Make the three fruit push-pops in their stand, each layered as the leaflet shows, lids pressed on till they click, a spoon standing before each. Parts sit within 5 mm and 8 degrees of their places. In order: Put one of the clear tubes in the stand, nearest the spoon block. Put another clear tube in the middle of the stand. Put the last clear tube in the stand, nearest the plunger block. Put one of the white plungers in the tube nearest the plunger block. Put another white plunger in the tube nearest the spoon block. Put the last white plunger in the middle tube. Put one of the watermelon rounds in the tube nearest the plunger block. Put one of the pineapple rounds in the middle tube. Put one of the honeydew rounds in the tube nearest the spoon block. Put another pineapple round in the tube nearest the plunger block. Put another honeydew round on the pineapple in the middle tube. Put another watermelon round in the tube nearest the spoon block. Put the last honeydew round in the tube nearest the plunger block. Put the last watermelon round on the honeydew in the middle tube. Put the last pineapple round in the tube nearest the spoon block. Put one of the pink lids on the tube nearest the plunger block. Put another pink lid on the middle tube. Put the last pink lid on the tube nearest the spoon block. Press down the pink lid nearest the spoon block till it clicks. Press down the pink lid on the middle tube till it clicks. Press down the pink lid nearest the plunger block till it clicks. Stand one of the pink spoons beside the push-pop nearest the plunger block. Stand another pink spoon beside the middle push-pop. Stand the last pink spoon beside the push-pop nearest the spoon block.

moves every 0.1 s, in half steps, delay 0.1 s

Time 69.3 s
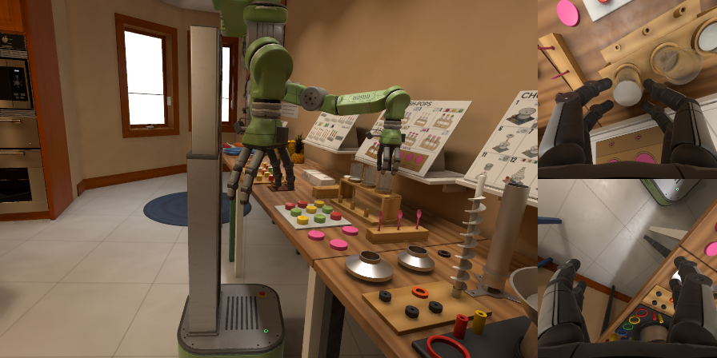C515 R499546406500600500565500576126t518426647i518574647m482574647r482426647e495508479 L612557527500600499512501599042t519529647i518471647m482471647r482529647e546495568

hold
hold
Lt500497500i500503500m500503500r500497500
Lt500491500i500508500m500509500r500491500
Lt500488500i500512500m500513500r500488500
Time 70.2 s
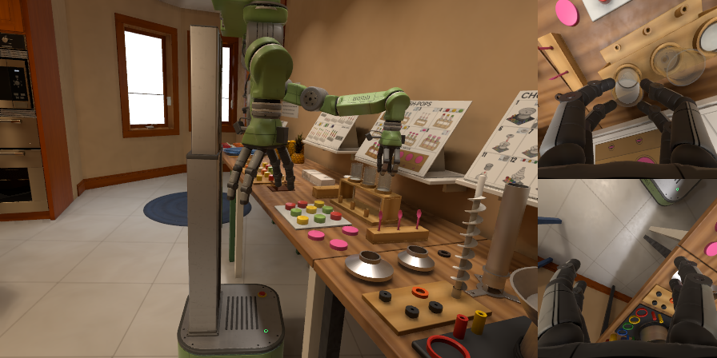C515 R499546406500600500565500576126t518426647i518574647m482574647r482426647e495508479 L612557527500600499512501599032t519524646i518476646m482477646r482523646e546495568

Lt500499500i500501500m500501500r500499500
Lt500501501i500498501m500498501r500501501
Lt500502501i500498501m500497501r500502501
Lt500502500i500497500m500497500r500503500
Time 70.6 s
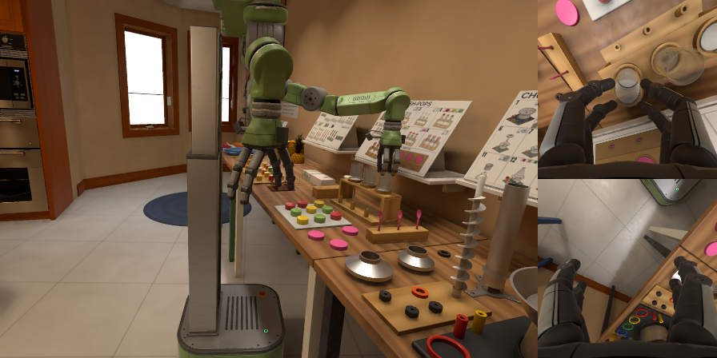C515 R499546406500600500565500576126t518426647i518574647m482574647r482426647e495508479 L612557527500600499512501599036t519526647i518474647m482476647r482524647e546495568

Lt500503500i500497500m500496500r500503500
Lt500504500i500495500m500494500r500506500
Li500497500m500496500r500504500
hold
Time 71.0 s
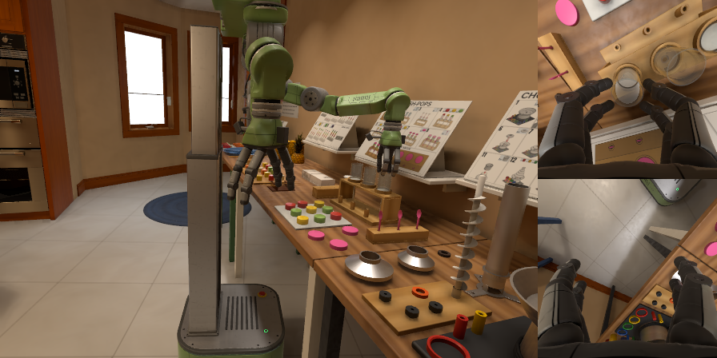C515 R499546406500600500565500576126t518426647i518574647m482574647r482426647e495508479 L612557527500600499512501599043t519529647i518471647m482471647r482528647e546495568

hold
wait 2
L491476508t499504500i500495500m500495500r500505500
L482454516500498500500t499510500i500490500m500490500r500510500
L461450539500494500500
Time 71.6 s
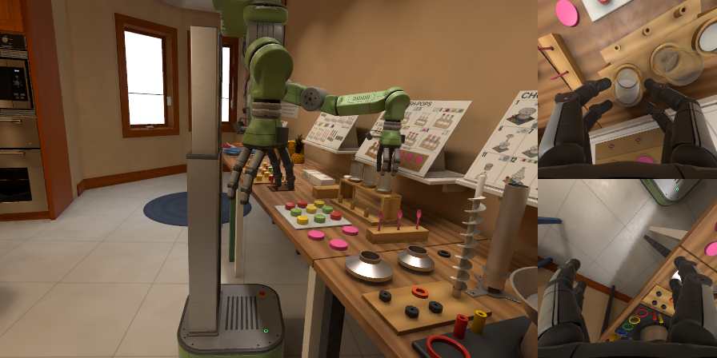C515 R499546406500600500565500576126t518426647i518574647m482574647r482426647e495508479 L611556527500600499512501599046t519531647i518469647m482469647r482531647e545496569

L440460562500490500500
L429478575501488502500
L428494580502488503500
L432510582502488503500
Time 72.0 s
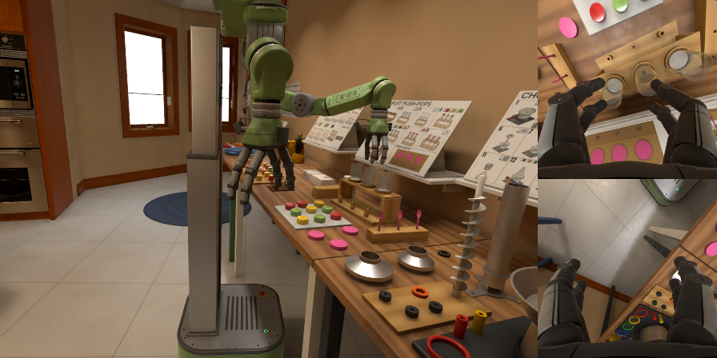C515 R499546406500600500565500576126t518426647i518574647m482574647r482426647e495508479 L601547538502600498506502600064t518540647i518460647m482461647r482539647e535503577

L435522583502486503500
L440530584502484503500
Re500502500 L442536583502484503500e434526550
L443542582502484503500e434528545
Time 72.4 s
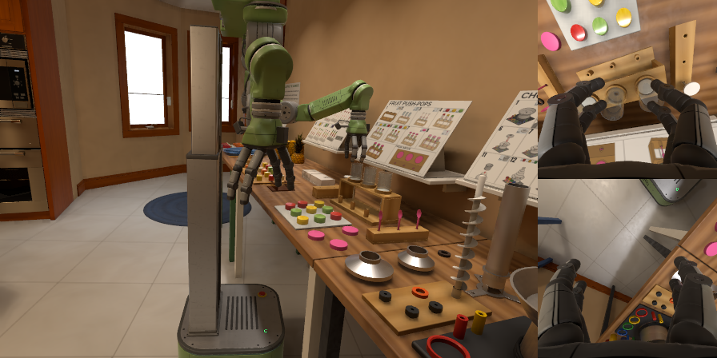C515 R499546406500600500565500576126t518426647i518574647m482574647r482426647e495508479 L587551556501600499496502600064t518540647i518460647m482460647r482539647e520511589

L448548581501484502500e436532541
L451556579501484502500e437534539
L456560579503486501500
L460568574503488501500
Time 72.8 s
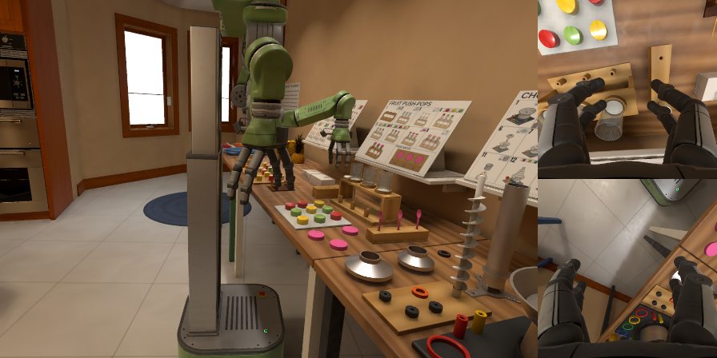C515 R498546406500600500565500576126t518426647i518574647m482574647r482426647e495508479 L576562573501600499484501599064t518540647i518460647m482460647r482539647e505518599

L465574568501488502500
L474576555501488502500
L481574544503490501500
L489560526502494499500
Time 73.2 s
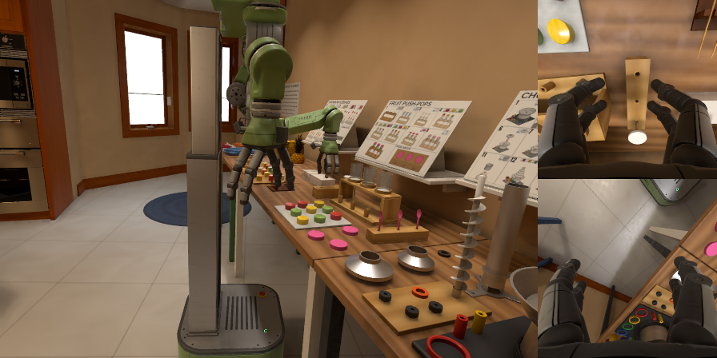C515 R498546406500600500565500576126t518426647i518574647m482574647r482426647e495508479 L569577588500600499475501597064t518540647i518460647m482460647r482539647e494526604

L494540513500496500500
L497524507
L498514504
L498506504
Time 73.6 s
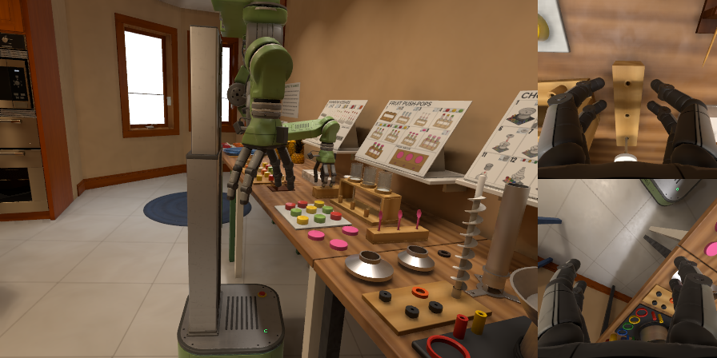C515 R498546406500600500565500576126t518426647i518574647m482574647r482426647e495508479 L567587591499600500471500596064t518540647i518460647m482460647r482539647e492529605

hold
hold
hold
L498522501499498498500
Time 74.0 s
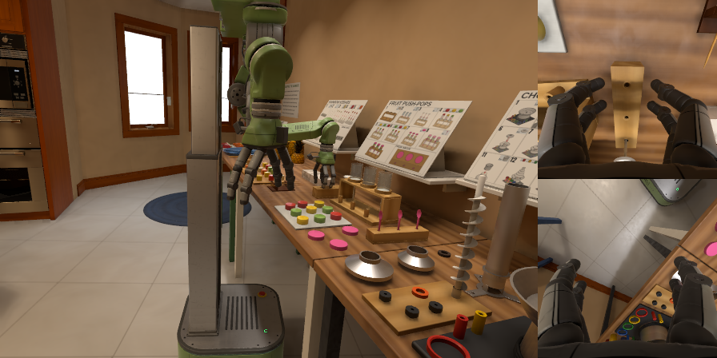C515 R498546406500600500565500576126t518426647i518574647m482574647r482426647e495508479 L567588592500600500471500596064t518540647i518460647m482460647r482539647e492529605

L499542503t500497500i500502500m500502500r500498500
L499538503t500495499i500507499m500507499r500493499
L498524501t500498500i500502500m500502500r500498500
L498512501
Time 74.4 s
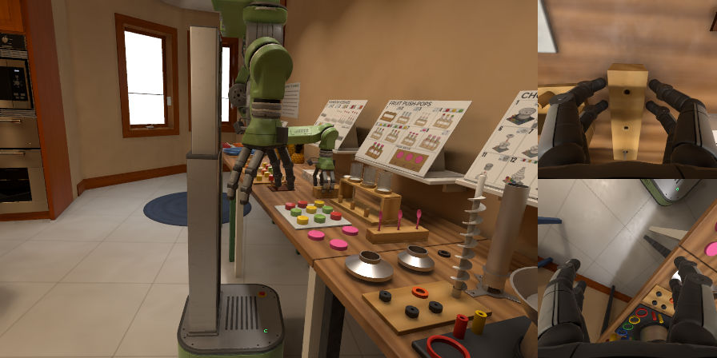C515 R499546406500600500565500576126t518426647i518574647m482574647r482426647e495508479 L567595592500600500470500596057t518537647i518464646m482464646r482536646e491531605

Lt500501500r500502500
Li500499500
Lt500497500i500503500m500503500r500497500
Lt500491500i500509500m500509500r500491500
Lt500498500i500503500m500503500r500497500
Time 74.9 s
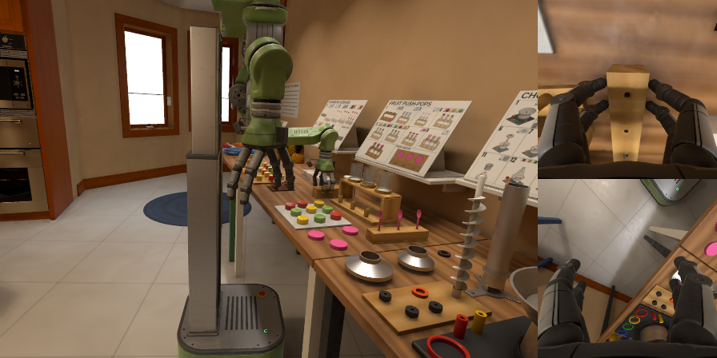C515 R498546406500600500565500576126t518426647i518574647m482574647r482426647e495508479 L567596592500600500471500596055t518536647i518464647m482464647r482536647e491531605

Lt500492498i500512498m500512498r500489498
Lt500496499i500505499m500505499r500496499
Lt500489498i500514497m500514497r500486497
Lt500483496i500523494m500523494r500477494
Lt500481495i500526492m500526492r500474492
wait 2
L490500499
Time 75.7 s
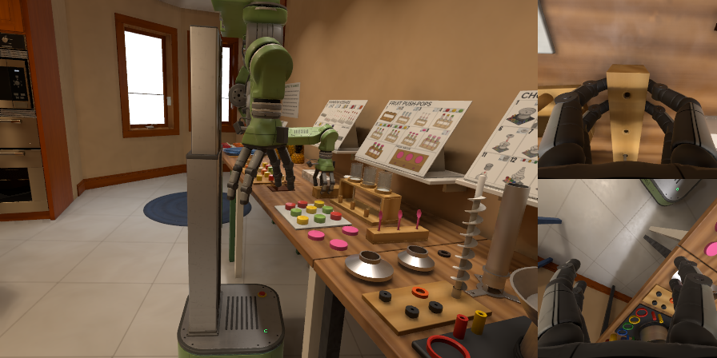C515 R499546406500600500565500576126t518426647i518574647m482574647r482426647e495508479 L567596592500600500471500596044t518530646i518470647m482470646r482530646e491531605

L481500496
L475498495
L473498496
L478500495
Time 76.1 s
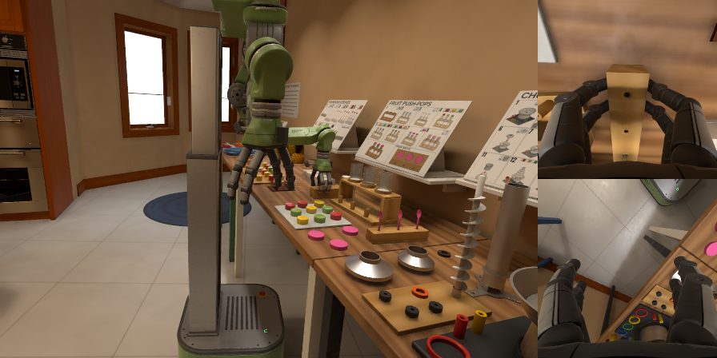C515 R499546406500600500565500576126t518426647i518574647m482574647r482426647e495508479 L563596590500600500471500596044t518530646i518470647m482470646r482530646e488531605

L483500496t500487497i500520495m500520495r500481495
Lt500495499i500507499m500507499r500493499
Lt500501500i500499500m500499500r500501500
Lt500501500i500499500m500499500r500501500
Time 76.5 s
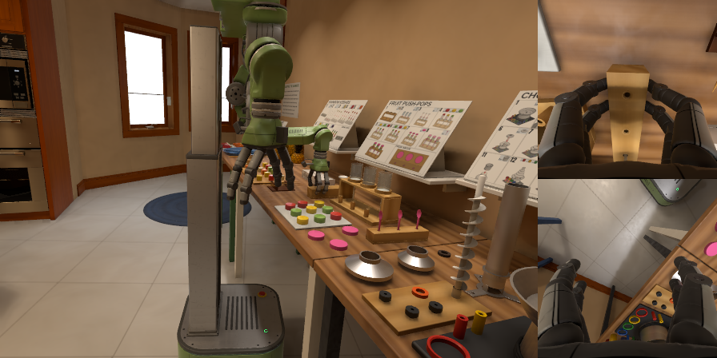C515 R498546406500600500565500576126t518426647i518574647m482574647r482426647e495508479 L561596590500600500471500596046t518531647i518469647m482469647r482531647e485531606

Lt500502500i500498500m500498500r500501500
Lt500502500i500498500m500498500r500502500
Lt500505500i500495500m500495500r500505500
Lt500506500i500495500m500495500r500506500
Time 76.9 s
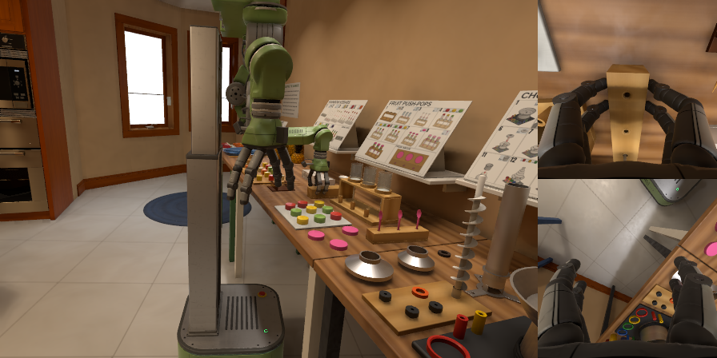C515 R498546406500600500565500576126t518426647i518574647m482574647r482426647e495508479 L561596590500600500471500596051t518533647i518466647m482466647r482533647e485531606

Lt500504500i500496500
hold
hold
hold
L498476501t500495500i500505500m500505500r500495500
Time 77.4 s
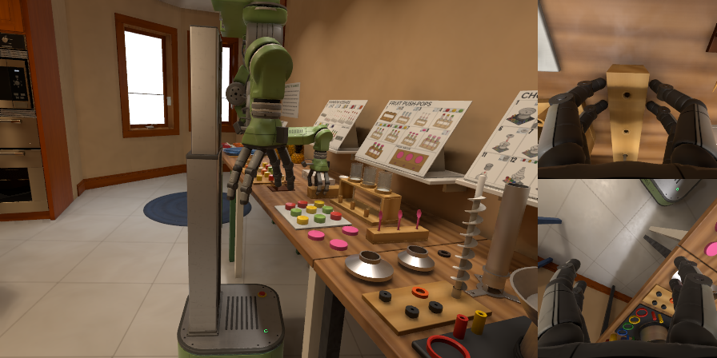C515 R498546406500600500565500576126t518426647i518574647m482574647r482426647e495508479 L561596590500600500471500596060t518538647i518462647m482462647r482538647e485531606

L501448502500502500500
L513428506500506500500t500495500i500505500m500505500r500495500
L531416511501508502500t500498500
L549416516501510502500t500492499i500511498m500511498r500489498
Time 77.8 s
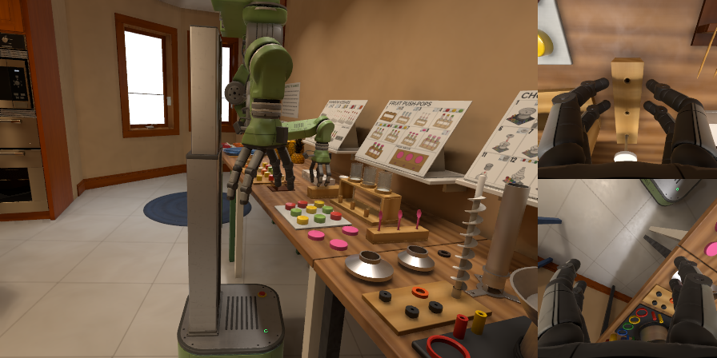C515 R498546406500600500565500576126t518426647i518574647m482574647r482426647e495508479 L563584590501600500473500596050t518533647i518467647m482467647r482533647e486529606

L564424521500514500500t500498499i500503499m500503499r500497499
L576436525500514500500t501500500i500499500m500499500r500501500
Re500502500 L582450528501514502500t500503501i500496501m500496501r500504501e583460496
L582478528500512500500r500502501
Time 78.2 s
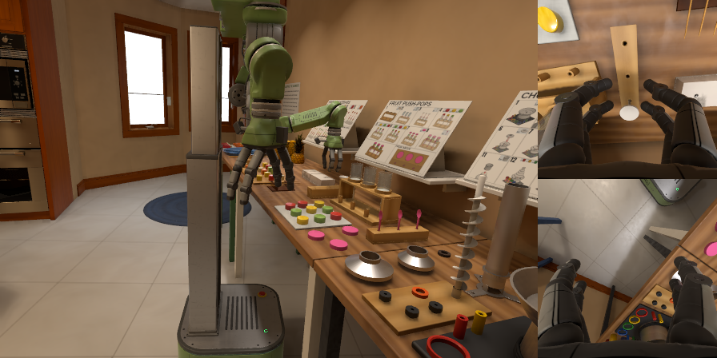C515 R498546406500600500565500576126t518426647i518574647m482574647r482426647e495508479 L577569595500600500483500599044t519530646i518470646m482470646r482530646e500523604

L574502526502510499500
L550520518502508499500
L527522509
L508520505499502498500
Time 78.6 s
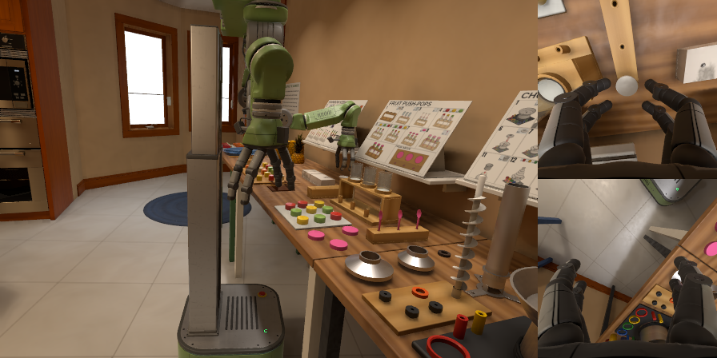C515 R499546406500600500565500576126t518426647i518574647m482574647r482426647e495508479 L591570599499600500490499599046t518531647i518469647m482469647r482531647e515519604

L499512503
hold
L499500503
hold
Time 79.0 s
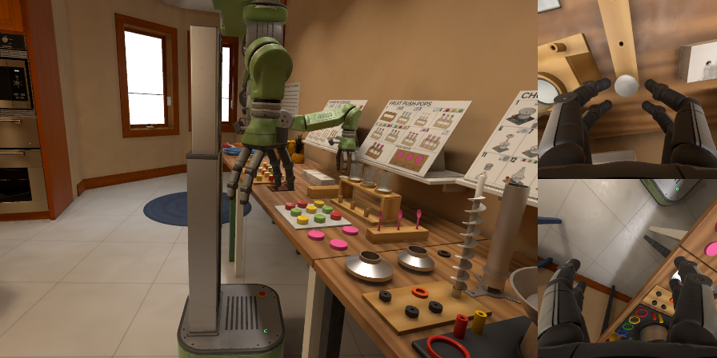C515 R498546406500600500565500576126t518426647i518574647m482574647r482426647e495508479 L592572599500600500490500600046t518531647i518469647m482469647r482531647e516520604

hold
L498500501
hold
L498500501
L498514501
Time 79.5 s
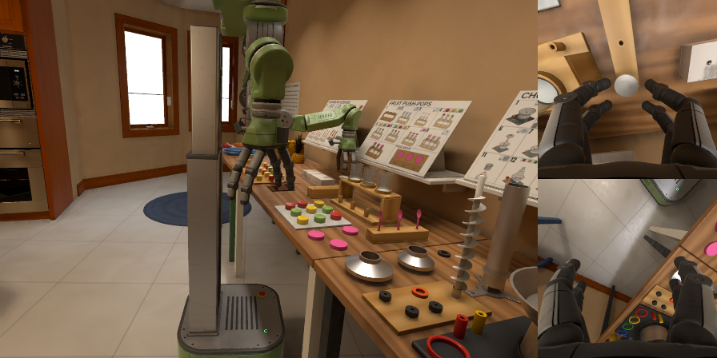C515 R499546406500600500565500576126t518426647i518574647m482574647r482426647e495508479 L592572599500600500490500600046t518531647i518469647m482469647r482531647e516520604

L498528501
L497532502
L497530502t500497500i500502500m500502500r500497500
L498522501t500496499i500505499m500505499r500495499
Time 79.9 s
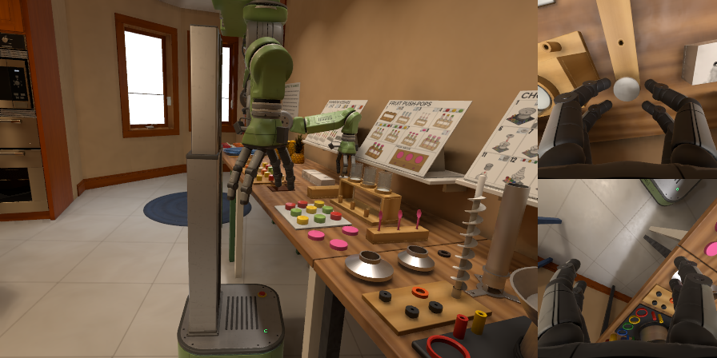C515 R499546406500600500565500576126t518426647i518574647m482574647r482426647e495508479 L592577599499600500490500600046t518531647i518469647m482469647r482531647e516521604

L498512501t500498500i500502500m500502500r500498500
L497504502
hold
hold
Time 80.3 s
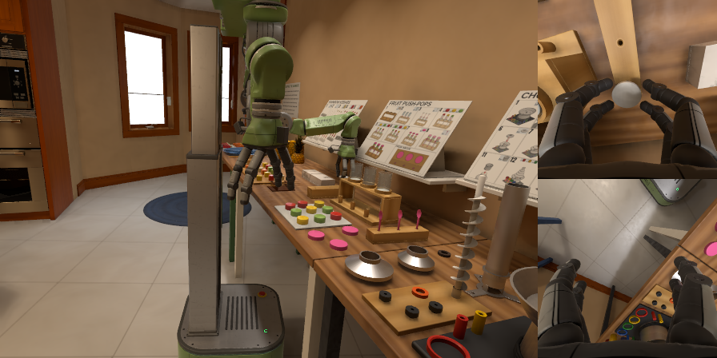C515 R499546406500600500565500576126t518426647i518574647m482574647r482426647e495508479 L592581599499600500490500600041t518529647i518472646m482472646r482528646e516523604

Lt500497500i500503500m500503500r500497500
L498500501t500491500i500508500m500508500r500492500
Lt500498500i500502500m500502500r500498500
Lt500494498i500508498m500508498r500492498
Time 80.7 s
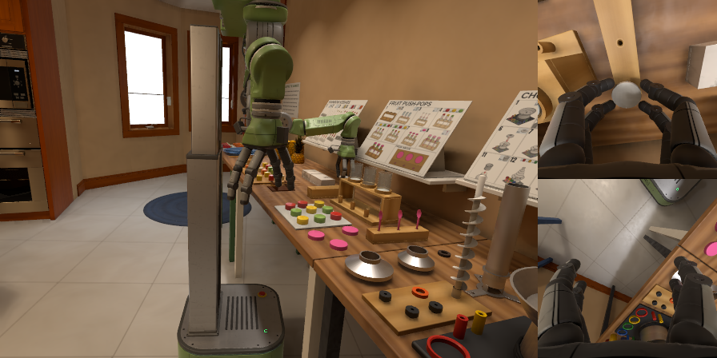C515 R499546406500600500565500576126t518426647i518574647m482574647r482426647e495508479 L592581599500600500490500600031t518523647i518476647m482476647r482524647e516523604

Lt500495500i500504500m500504500r500496500
Li500504500m500504500r500496500
Lt500499500i500502500m500502500r500498500
Lt500497497i500508497m500508497r500493497
Lt500495497i500510497m500510497r500491497
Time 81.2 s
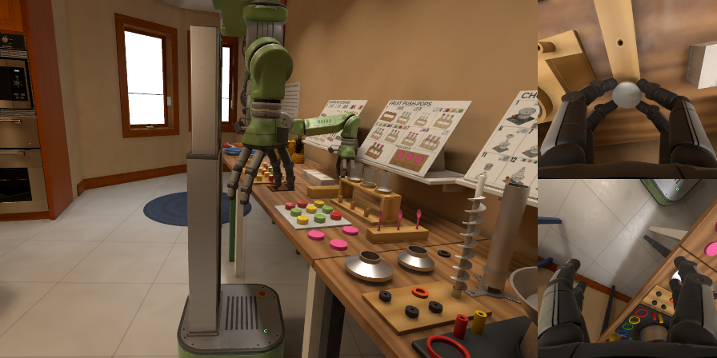C515 R499546406500600500565500576126t518426647i518574647m482574647r482426647e495508479 L592581599500600500490500600027t518521647i518478647m482478647r482521647e516523604

Li500509497m500509497
Lm500508498
hold
hold
L497480502
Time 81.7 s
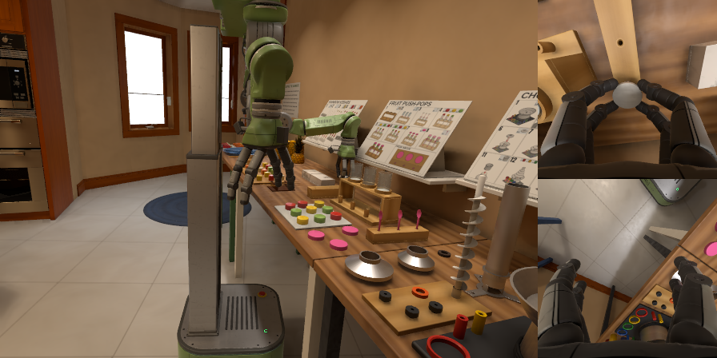C515 R499546406500600500565500576126t518426647i518574647m482574647r482426647e495508479 L592581599500600500490500600025t518521646i518479646m482480646r482521646e516523604

L497458502
L498438501
L498426501500500500500
L500420493
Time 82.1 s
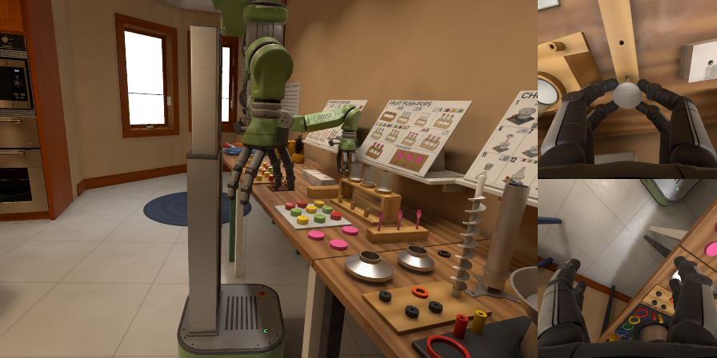C515 R499546406500600500565500576126t518426647i518574647m482574647r482426647e495508479 L592571599500600500490500600025t518521646i518479646m482480646r482521646e516520604

L502418482
L505418468
L509414456
L513416446
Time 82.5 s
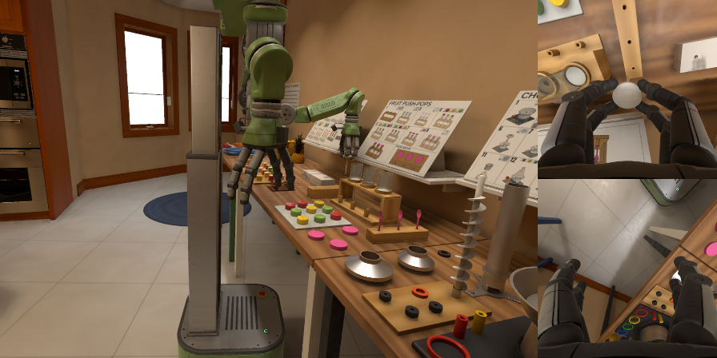C515 R499546406500600500565500576126t518426647i518574647m482574647r482426647e495508479 L594553594501600500490500600025t518521646i518479646m482480646r482521646e519513602

L515422438
L515430431
L516436425
L518442421
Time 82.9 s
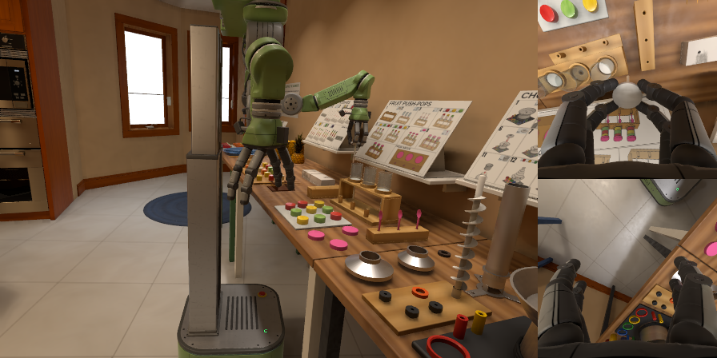C515 R499546406500600500565500576126t518426647i518574647m482574647r482426647e495508479 L597537579500600500490500600025t518521646i518479646m482480646r482521646e526501597

L519450419
L520464413
L520478409
L519500416
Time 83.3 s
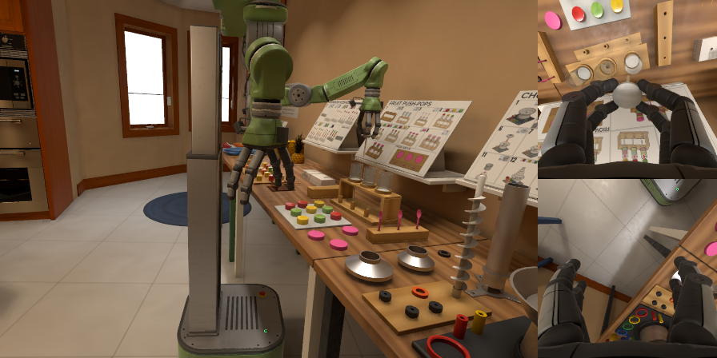C515 R499546406500600500565500576126t518426647i518574647m482574647r482426647e495508479 L602528560499600501490499600025t518521646i518479646m482480646r482521646e534492588

L516518430
L510526453
L505526478
L498520494
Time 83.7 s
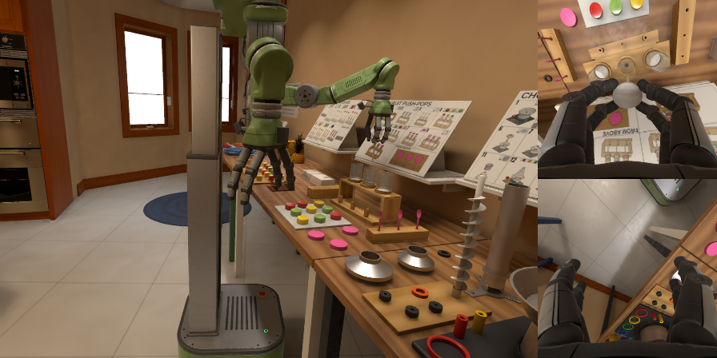C515 R499546406500600500565500576126t518426647i518574647m482574647r482426647e495508479 L606531546499600501490499600025t518521646i518479646m482480646r482521646e540493579

L497512499
hold
hold
hold
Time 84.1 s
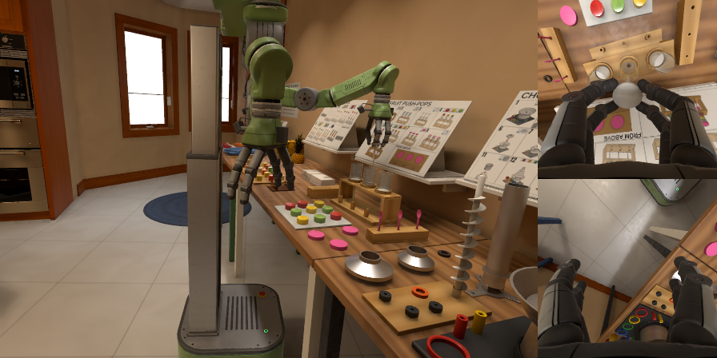C515 R498546406500600500565500576126t518426647i518574647m482574647r482426647e495508479 L606534545500600500490500600025t518521646i518479646m482480646r482521646e540496578

L495520503
L492542505e491526504
L490560507e484532508
Re501498497 L492570505e485540507
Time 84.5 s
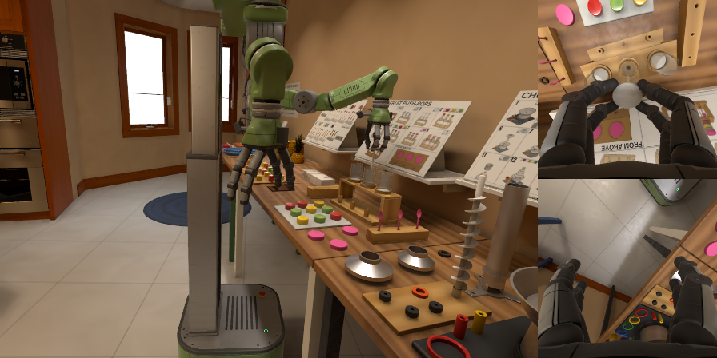C515 R499546406500600500565500576126t518426647i518574647m482574647r482426647e495508479 L605540546500600500490500600025t518521646i518479646m482480646r482521646e539499579

L493568504
L497556502
L498538501
L498522501
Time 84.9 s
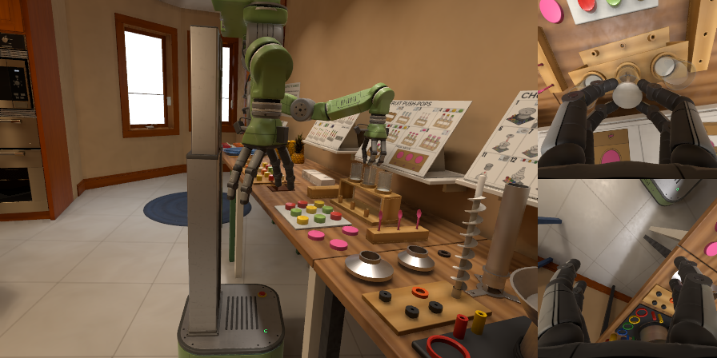C515 R499546406500600500565500576126t518426647i518574647m482574647r482426647e495508479 L604554546500600500490500600025t518521646i518479646m482480646r482521646e537507580

hold
L498500504
hold
hold
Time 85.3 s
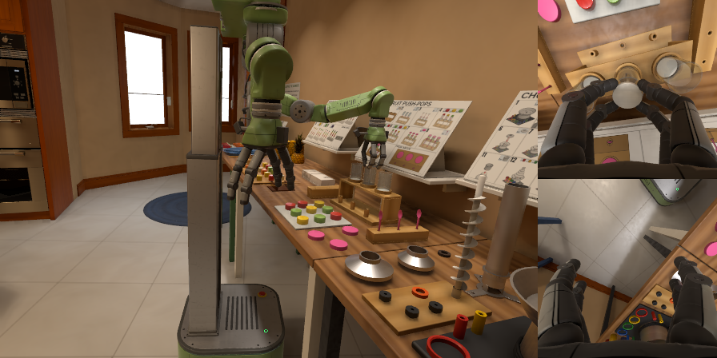C515 R499546406500600500565500576126t518426647i518574647m482574647r482426647e495508479 L604556546500600500490500600025t518521646i518479646m482480646r482521646e537508580

Lt500497499i500506498m500506498r500494498
Lt500499500i500502500m500502500r500498500
Lt500501500i500499500m500499500r500501500
Lt500501500m500499500r500501500
Lt500502500i500498500m500498500r500501500
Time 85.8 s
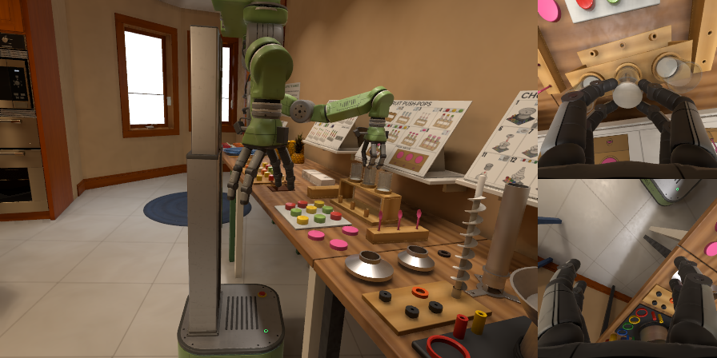C515 R499546406500600500565500576126t518426647i518574647m482574647r482426647e495508479 L604556546500600500490500600028t518522646i518478646m482478646r482522646e537508580

Lt500502500i500497500m500498500r500502500
Lt500505500i500494500m500494500r500506500
Li500493500
Lt500503500
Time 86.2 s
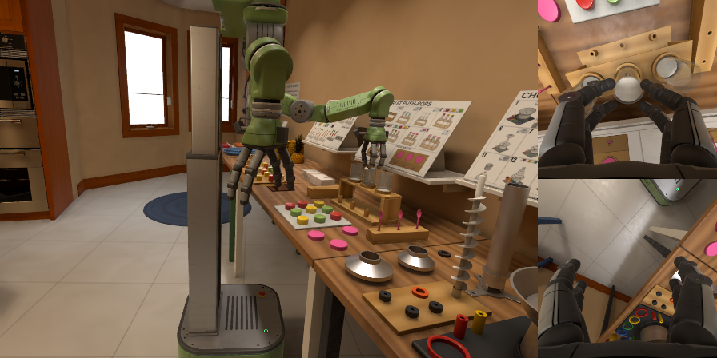C515 R499546406500600500565500576126t518426647i518574647m482574647r482426647e495508479 L604556546500600500490500600038t518527646i518473646m482474646r482527646e537508580

Lt500502500i500498500m500498500
hold
Lm500499500
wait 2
L491476497500508500500t500501500i500499500m500499500r500501500
L482456490500516500500
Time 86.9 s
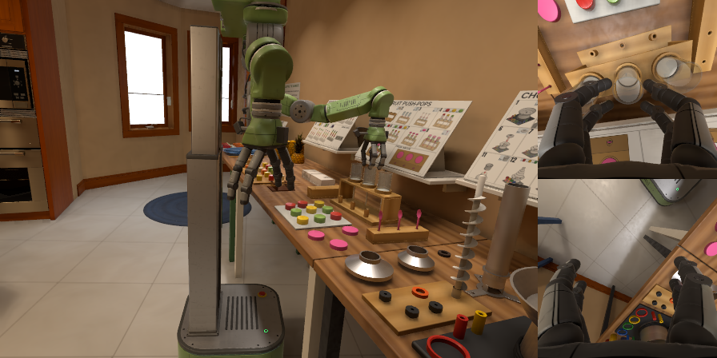C515 R499546406500600500565500576126t518426647i518574647m482574647r482426647e495508479 L604556546500600500490500600042t518529646i518471646m482471646r482529646e537508580

L464452473500524500500m500499500r500501500
L445462459500532500500
L437482455500534500500
L437504455500534500500
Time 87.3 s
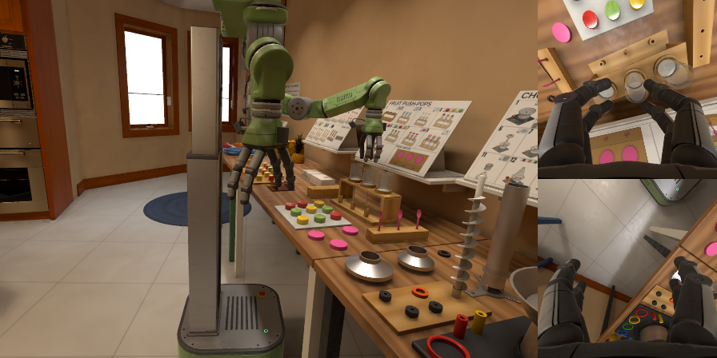C515 R499546406500600500565500576126t518426647i518574647m482574647r482426647e495508479 L597547541501600500508500600044t518530646i518470646m482471646r482529646e533505578

L442522459501536502500
L449530462501536502500
L454536466500534500500
L457540471498534501500
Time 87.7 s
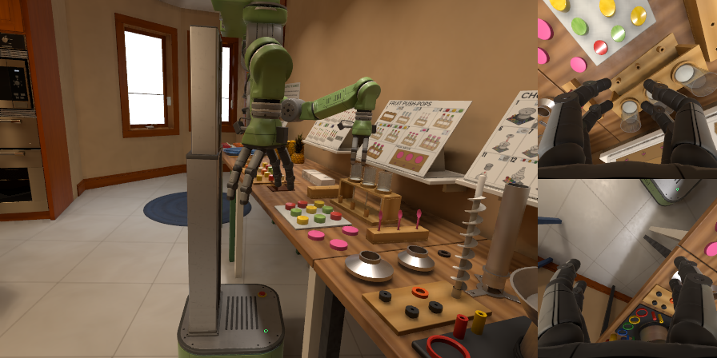C515 R498546406500600500565500576126t518426647i518574647m482574647r482426647e495508479 L585551531500600501534499594044t518530646i518470646m482470646r482530646e525508576

L458544472498536501500
L461544473500536500500
L462550475500534500500
L465554475498534501500
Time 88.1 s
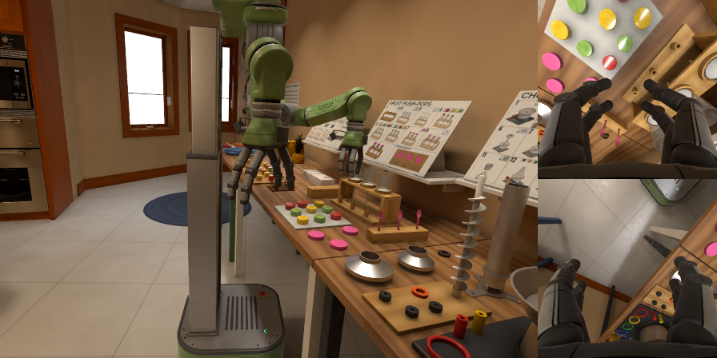C515 R499546406500600500565500576126t518426647i518574647m482574647r482426647e495508479 L577560524500600501558499582044t518530646i518470646m482470646r482530646e520513575

L469562477497536499500
L470568479499534498500
L475572483500532500500
L481568489500530500500
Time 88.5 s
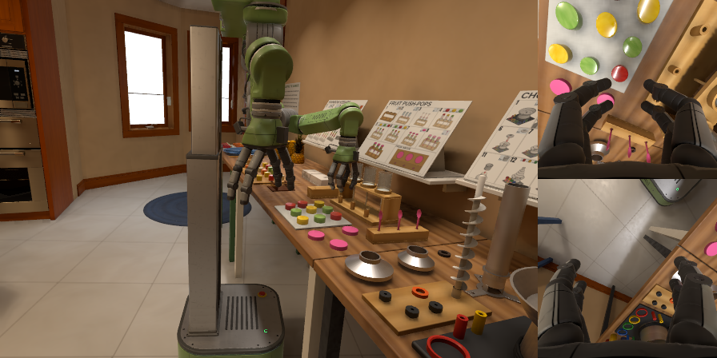C515 R499546406500600500565500576126t518426647i518574647m482574647r482426647e495508479 L570574519500600501577500564044t518530646i518470646m482470646r482530646e516518574

L487554494497522499500
L493538497497514499500
L498522501499508498500
L497512502499504498500
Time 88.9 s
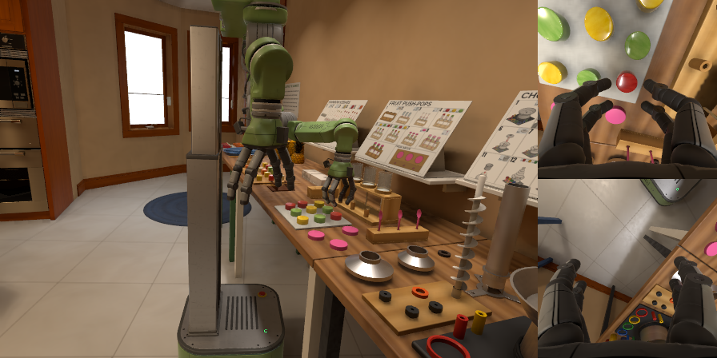C515 R499546406500600500565500576126t518426647i518574647m482574647r482426647e495508479 L567586517500600501587500549044t518530646i518470646m482470646r482530646e515521573

L497504502
hold
hold
hold
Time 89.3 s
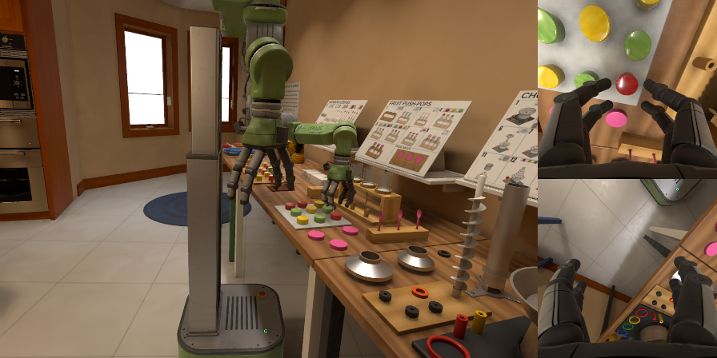C515 R499546406500600500565500576126t518426647i518574647m482574647r482426647e495508479 L567588517500600500588500548044t518530646i518470646m482470646r482530646e515522574

L498516501
L498532501
L498538501
L498536501t500498500i500502500m500502500r500498500
